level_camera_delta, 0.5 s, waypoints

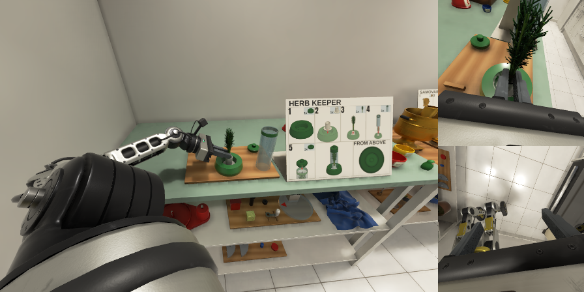R 413 177 -244, 0 100 0, 56 0 -83, 110. L 31 354 487, 90 42 13, 14 0 -99, 10. Base. Head 56 33. Camera 432, 0 55 84, 100 0 0

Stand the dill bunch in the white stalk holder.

L500500500500500500543 B500500500
